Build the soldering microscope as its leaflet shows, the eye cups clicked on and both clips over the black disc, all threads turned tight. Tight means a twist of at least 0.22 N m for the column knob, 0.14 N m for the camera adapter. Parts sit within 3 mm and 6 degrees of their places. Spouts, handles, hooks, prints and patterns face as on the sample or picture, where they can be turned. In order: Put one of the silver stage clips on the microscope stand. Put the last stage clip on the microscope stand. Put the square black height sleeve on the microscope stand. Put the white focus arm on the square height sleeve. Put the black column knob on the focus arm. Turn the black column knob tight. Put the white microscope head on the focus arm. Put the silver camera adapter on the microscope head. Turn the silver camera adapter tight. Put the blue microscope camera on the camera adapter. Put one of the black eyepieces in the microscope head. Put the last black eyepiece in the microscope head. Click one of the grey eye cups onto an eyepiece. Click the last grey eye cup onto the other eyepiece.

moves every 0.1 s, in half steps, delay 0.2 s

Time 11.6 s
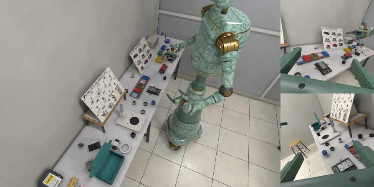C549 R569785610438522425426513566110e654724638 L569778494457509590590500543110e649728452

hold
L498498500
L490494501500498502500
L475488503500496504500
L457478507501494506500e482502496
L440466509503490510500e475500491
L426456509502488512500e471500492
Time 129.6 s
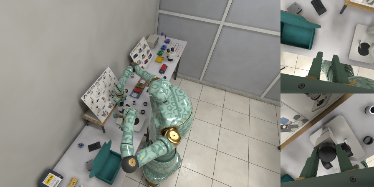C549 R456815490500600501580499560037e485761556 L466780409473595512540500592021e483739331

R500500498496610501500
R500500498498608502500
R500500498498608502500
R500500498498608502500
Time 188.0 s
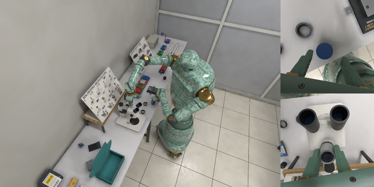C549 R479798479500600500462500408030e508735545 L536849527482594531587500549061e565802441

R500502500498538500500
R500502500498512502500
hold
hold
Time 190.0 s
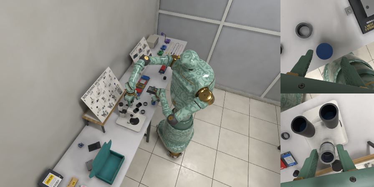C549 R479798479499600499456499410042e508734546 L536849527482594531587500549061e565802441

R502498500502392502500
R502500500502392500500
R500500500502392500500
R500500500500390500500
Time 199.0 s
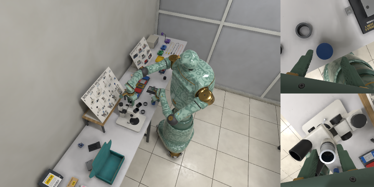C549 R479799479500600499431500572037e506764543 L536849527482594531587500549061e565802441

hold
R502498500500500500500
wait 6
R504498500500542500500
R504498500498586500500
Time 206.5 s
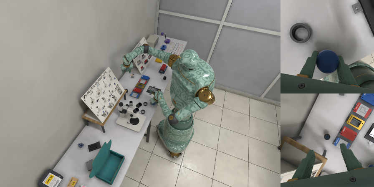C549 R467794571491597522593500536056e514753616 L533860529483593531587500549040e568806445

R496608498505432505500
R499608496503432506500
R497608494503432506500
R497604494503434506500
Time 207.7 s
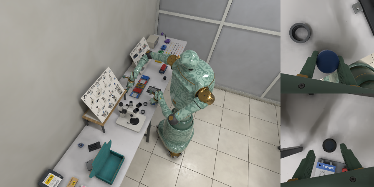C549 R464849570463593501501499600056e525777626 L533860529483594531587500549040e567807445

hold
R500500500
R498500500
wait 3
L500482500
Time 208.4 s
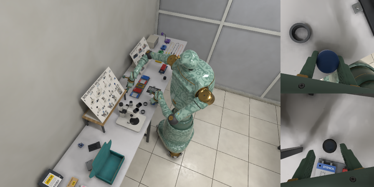C549 R464849570463593501502499600056e525777626 L533860529483594531587500549040e567807445

L500462498
L497448494500498500500
L489442489500496500500
L479436477500492500500
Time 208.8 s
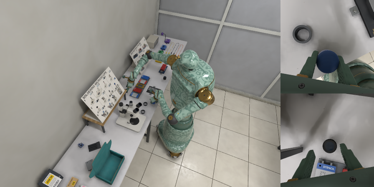C549 R464849570463593501502499600056e525777626 L533855529483593531587500549040e566805444

L470432466500490500500e483464478
L461422457500486500500e481456472
L452408450498482500500e478440469
L450404447498482500500
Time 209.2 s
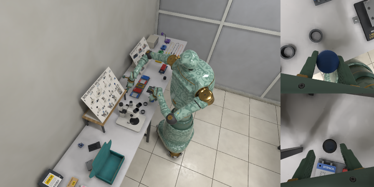C549 R464849570463593501502499600056e525777626 L527840523480593530584500555040e562798440

L450404446498482500500
L450402446500482500500
L448402445500480500500
L448402447500480500500
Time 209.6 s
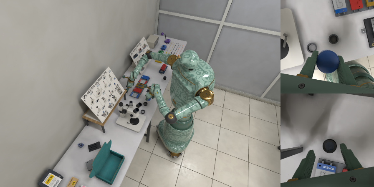C549 R464849570463593501502499600056e525777626 L516819511477594527575500566040e557783432

L450404447498482500500
L450400446498482500500
L450402447500480500500
L450404447500482500500
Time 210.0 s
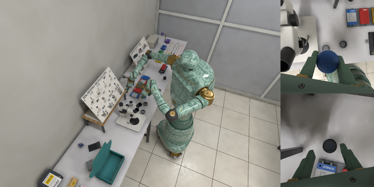C549 R464849570463593501502499600056e525777626 L505797499473594523565500576040e555767427

L452408448500482500500
L456428452498484502500
L461454459498486502500
L462494461500486500500
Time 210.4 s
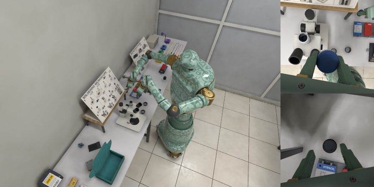C549 R464849570463593501502499600056e525777626 L494776488471594520553499585040e555751426

L463526459500486500500
L468542464500488502500
L477540473500490502500
R502498500 L488522486
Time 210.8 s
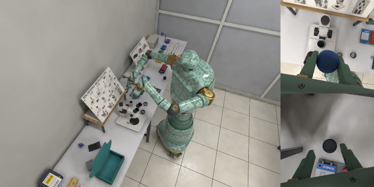C549 R464849570463593501502499600056e525777626 L486777479469594516544499590040e555749427

L497506496
L502500500
hold
L500498500
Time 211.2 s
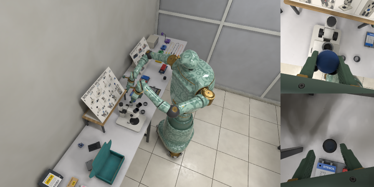C549 R464849570463593501502499600056e525777626 L483781476468594515541500591040e555753426

L493502505
L485504510
L476508513
L476508515
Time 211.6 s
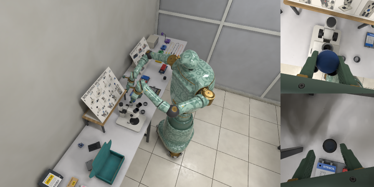C549 R464849570463593501502499600056e525777626 L482782477468594515542500591040e555753427

L485510510502500502500
L496512503
L500512500
L502512500
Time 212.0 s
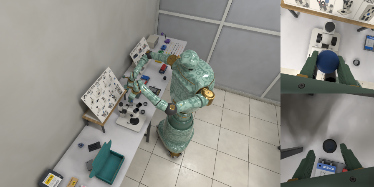C549 R464849570463593501502499600056e525777626 L478785479468593516541499591040e553755432

L502508500
hold
hold
L502500500
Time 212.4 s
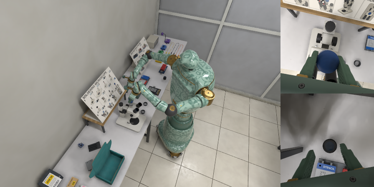C549 R464849570463593501502499600056e525777626 L478787479468593516542499591040e553757431

L500504500
L502510500
L502514500
L502514500
L502510500
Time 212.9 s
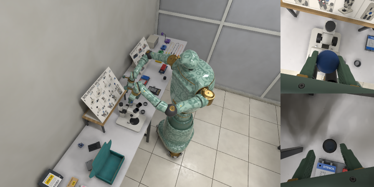C549 R464849570463593501502499600056e525777626 L478788479468593516542499591040e553757431

hold
L502500500
hold
hold
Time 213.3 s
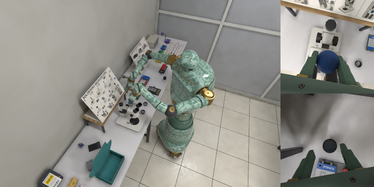C549 R464849570463593501502499600056e525777626 L478791479467593516542499591040e553759431

L502502500
L502504500
hold
hold
L500498500500500500500
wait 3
R503504504498500500500 L502500500500500500514
R505512509 L502498500
R501516508 L506486499
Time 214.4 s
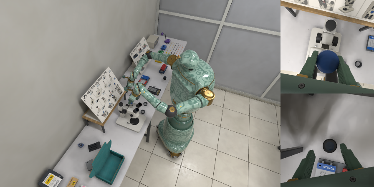C549 R464849570463593501502499600056e525777626 L478791479467593516541499591040e553759431

R498520504 L510474497498500500500
R492528501 L519462494498498500500
R488534501 L529456492500494500500
R488532499 L545468491500486500500
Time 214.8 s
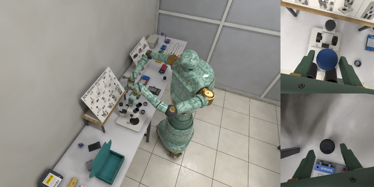C549 R464853572464593500502500600056e526778626 L479788479467593515542499591054e553757430

R492526499 L562484491500480498500
R496514500 L578490491500476498500
R500502502500500500460 L588492493498472500500
R502498500500500500460 L579492494498474500500
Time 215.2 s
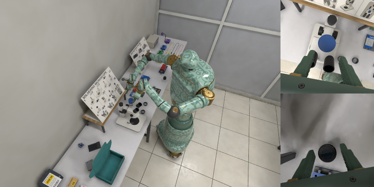C549 R462860572464593500502500600056e525782623 L488781477466593512532500595054e557752423

R502498500500500500460 L561494493500480498500
R500500500500500500490 L535498496500488498500
R500498500500500500490 L512500499500496498500
R500498500500500500490
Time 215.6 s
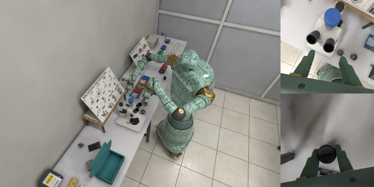C549 R462861572464593500502500600035e525782623 L504779476464593505514500599054e563746415

hold
hold
hold
R500484500 L509498493500498500500
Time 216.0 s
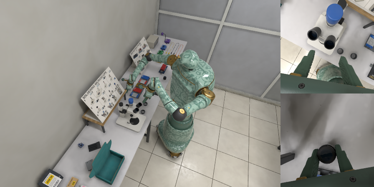C549 R461861572464593500502500600035e525782623 L506779476464593505513500599054e564745414

R502466500 L520498486500496498500
R506450497500496500500 L538500472500494498500
R511442491502492498500 L553500460498490498500
R518436482504486497500 L571498448499486496500
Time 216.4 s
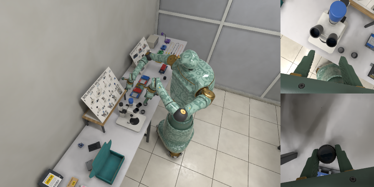C549 R462856572464593500501500600035e525780624 L509779474465594504511500599054e565744413

R527434473506478497500 L582498438501484494500
R536424466508470497500 L586500436501482494500
R543412461511464495500 L582500440499484494500
R546406457513462496500 L569500450499486494500
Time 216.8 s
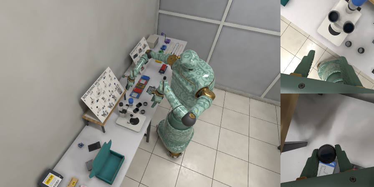C549 R466842567466594499488497599035e525775626 L524779462467594501500499600054e576742402

R548404456512462498500 L553500462499488494500
R548400454512460498500 L529500479
R546400455512460498500 L511500493
R546404455512462499500 L502500500500500500500
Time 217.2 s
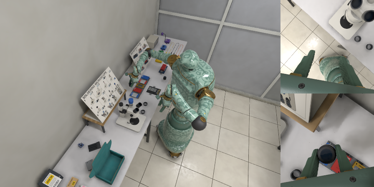C549 R476821558468595497460489591035e523770626 L538779452470595497490500600054e590739393

R546404455512462501500
R546406451514460502500
R543414443514460502500
R539434430512460501500
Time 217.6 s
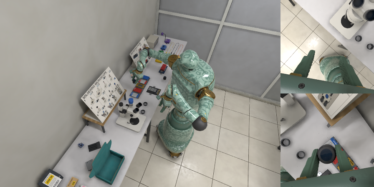C549 R486799548468595497435481574035e517764621 L538779452470595497490500599054e591739392

R534452418512460503500
R528472405509462505500
R525486394509462505500
R524494388509462507500
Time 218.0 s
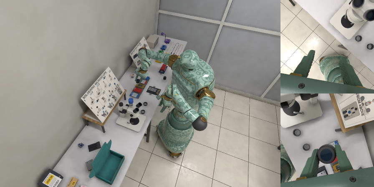C549 R494786532467594496417473549035e508755606 L538779452470595497490500599054e591739393

R524496384509460509500
R524498384507460509500
R524498384505462509500
R521498394505464509500
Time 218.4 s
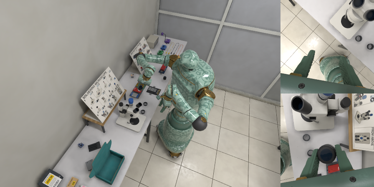C549 R500785507464593493408466520035e501752581 L538779452470595497490500599054e591739393

R518498405503468508500
R515500427501476506500
R510506451501482506500
R503514474500484504500
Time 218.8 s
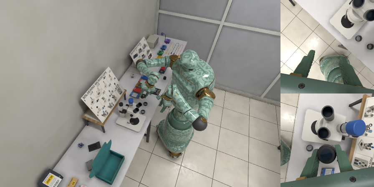C549 R504785485461591487409460495035e501754559 L538779452470595497490500599054e591739393

R501520490500488502500e503540492
R500516498500494502500
R502506500500498502500
hold
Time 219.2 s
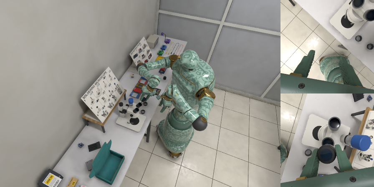C549 R505788479460590484411458485035e503760553 L538779452470595497490500599054e591739393

hold
R496504498
R493512491502502498500
R490518487
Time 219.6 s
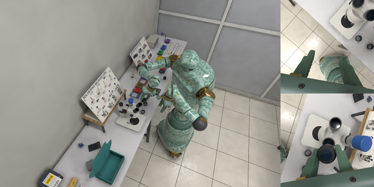C549 R505789479459590484411457485035e503762553 L538779452470595497490500599054e591739393

R490520487
R491518493500500500500
R492514499
R494514503
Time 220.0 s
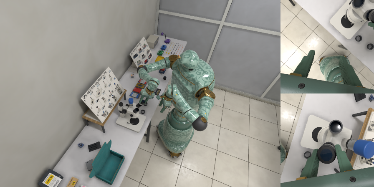C549 R503793477460591485410458485035e504765550 L538779452470595497490500599054e591739393

R493516505
R491518505
R491518505
R493514505
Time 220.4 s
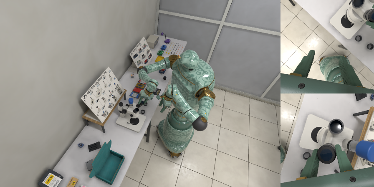C549 R501797477460591485410458485035e504769551 L538779452470595497490500599054e591739393

R496510503
hold
hold
hold
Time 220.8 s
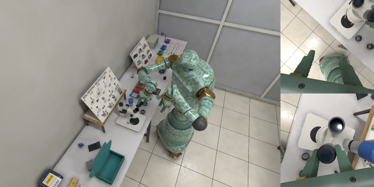C549 R499800478460590485410458485035e504773553 L538779452470595497490500599054e591739393

R498502502502500500511 L505506505500502500500
R500500500 L515516510500506500500
R504490500 L528532520500510500500
R512474501 L538548531500512502500
R520456502498502498500 L543560542500516502500
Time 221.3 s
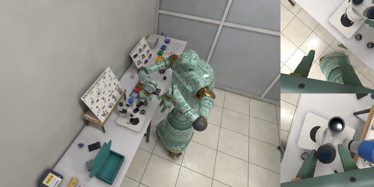C549 R499800478460591486411458485046e504772552 L540781453470595498492500600054e591740392

R524448503497508496500 L540568551502520502500
R518454502495516491500 L523570557502520500500
R510462501492524485500 L504570563502522500500
R506460499486532480500e500464500 L485572573502522502500
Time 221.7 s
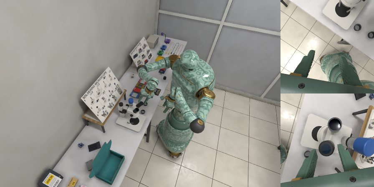C549 R503792478461591486410459488046e503763552 L548794461469595501504500600054e588748393

R506454499483540478500e500464504 L472574579502522502500
R508448497477546477500 L466574580502522502500
R509444495475548477500 L464576582502522502500
R507446495474546481500 L463576584501524504500
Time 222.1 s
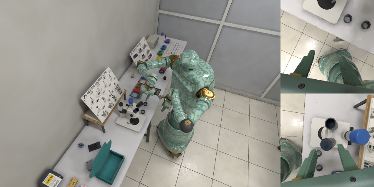C549 R504782478470594485405472513046e503754552 L545811477469595507520500598054e574761402

R505450495474542483500 L464576582501524504500e472584567
R504458497477534487500 L466572578502522502500e482578564
R504470499483526492500 L467566572502520502500
R504482499490514497500 L473556559502516502500
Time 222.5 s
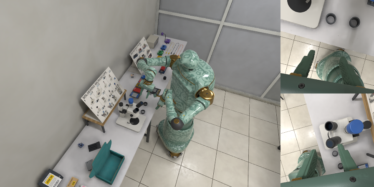C549 R506771477478595476413493549046e503746555 L537828495469594512537500593054e564779417

R502494498498504500500 L478544544502512502500
L487524525
R500500500 L495506507500502502500
hold
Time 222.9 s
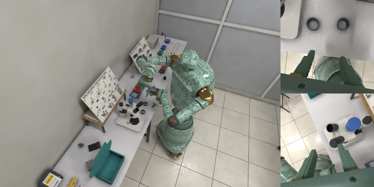C549 R506767476479593471420500560046e503744557 L531841508471594517549500587054e562790428

hold
hold
hold
L498500498
hold
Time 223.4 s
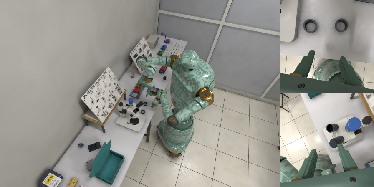C549 R506767476478593471420500560046e503744557 L531842509470594517549500587054e562790429

hold
hold
B499499498
B496495493
B492489486
